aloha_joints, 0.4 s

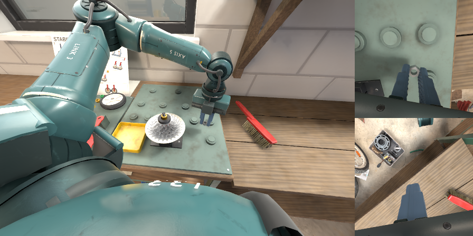R joints 134 62 -109 117 -63 99 -127, 361 -268 194, 0 0 -100, 0 100 0, 0. L joints 116 34 -116 110 -73 74 78, 418 125 60, 0 0 -100, 16 -99 0, 16. Torso joints 291. Base. Head 33 45. Camera 97 45 392, 59 39 -71, 55 -84 0
[2.027, 0.594, -2.017, 1.918, -1.268, 1.288, 1.355, 0.15, 2.338, 1.083, -1.901, 2.037, -1.101, 1.734, -2.211, 0.00, 0.291, 0.000, 0.000, 0.000, 0.580, 0.786]

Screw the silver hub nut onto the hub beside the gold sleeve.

[2.158, 0.665, -2.031, 2.005, -1.182, 1.332, 1.649, 0.07, 2.339, 1.083, -1.901, 2.037, -1.101, 1.734, -2.211, 0.00, 0.292, 0.000, 0.000, 0.000, 0.577, 0.786]
